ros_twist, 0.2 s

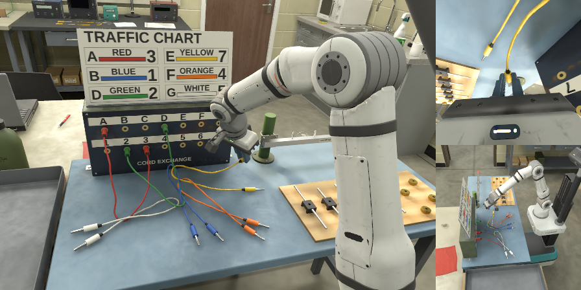R 587 -12 954, 21 -40 -89, 88 47 0, 13. Base. Camera -108 362 1464, 79 -33 -52, -34 -94 8

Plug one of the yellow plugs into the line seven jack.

twist: {linear: {x: 0.019, y: 0.058, z: 0.039}, angular: {x: -0.01, y: 0.00, z: 1.05}}
gripper: {position: 0.000}
cmd_vel: {linear: {x: 0.000, y: 0.000}, angular: {z: 0.00}}
